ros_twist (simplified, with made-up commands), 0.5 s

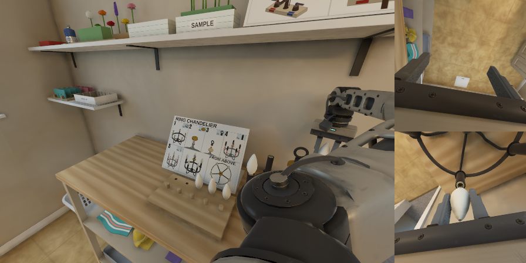R -92 -726 1078, 0 0 -100, 96 -26 0, 34. L 398 66 1327, 0 0 -100, 0 100 0, 110. Base. Head -62 24. Camera 83 -82 1387, 43 -81 -41, -88 -47 0

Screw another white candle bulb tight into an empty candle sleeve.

right_twist: {linear: {x: 0.001, y: 0.000, z: -0.025}, angular: {x: 0.01, y: 0.00, z: 0.00}}
right_gripper: {position: 0.030}
left_twist: {linear: {x: 0.000, y: 0.000, z: 0.000}, angular: {x: 0.00, y: 0.00, z: 0.00}}
left_gripper: {position: 0.110}
cmd_vel: {linear: {x: 0.000, y: 0.000}, angular: {z: 0.000}}
head: {pan: 0.00, tilt: 0.00}
